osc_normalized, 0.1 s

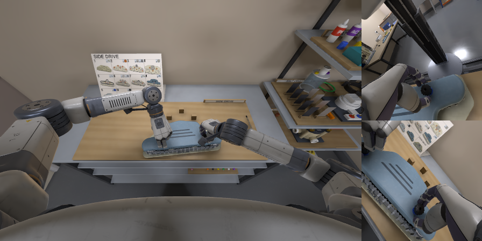R 432 -123 107, -1 -1 -100, 93 36 -1, 33, tips 16 23 124, 23 70 125, 7 72 126, -10 41 57, -22 41 52. L 409 94 109, 1 1 -100, 93 37 1, 33, tips 17 -23 124, 24 -71 126, 6 -71 125, -10 -42 57, -22 -41 52. Base. Head 0 54. Camera 123 -2 674, 58 0 -81, 0 -100 0

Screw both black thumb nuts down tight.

[-0.005, 0.002, 0.001, 0.004, 0.004, 0.296, 0.28, 0.000, 0.000, 0.000, 0.001, -0.010, 0.005, 0.000, 0.000, 0.000, 0.000, 0.000, 0.000, 0.005, -0.009, 0.025, -0.002, -0.002, 0.002, 0.001, 0.004, 0.289, 0.27, 0.000, 0.000, 0.000, 0.000, 0.000, 0.000, 0.000, 0.000, 0.000, 0.000, -0.002, -0.007, 0.005, 0.015, 0.006, 0.000, 0.000, 0.000, 0.000, 0.000]
